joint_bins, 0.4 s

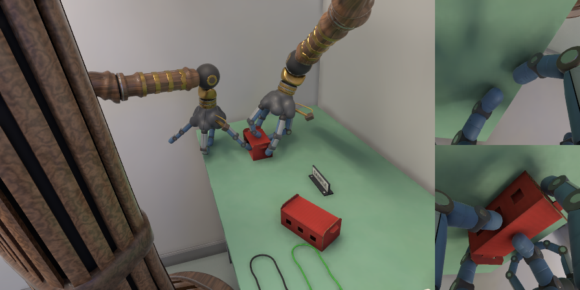R joints 40 55 -121 68 96 -56 -108, 527 -143 44, -33 34 -88, -62 63 47, 25, tips 0 -22 162, 70 0 188, 0 22 163, -72 0 189. L joints -15 -1 -16 83 -5 -88 54, 443 45 8, -5 13 -99, -93 -37 0, 25, tips 0 23 163, 153 0 150, 0 -22 163, -146 0 157. Torso joints 708. Base. Camera -263 -547 576, 68 52 -52, 54 -83 -13

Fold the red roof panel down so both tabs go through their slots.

128 128 128 128 128 128 128 33 128 128 128 122 128 127 128 128 128 132 128 127 128 128 128 128 128 128 128 33 128 128 128 129 128 128 128 128 128 128 128 128 128 128 128 128
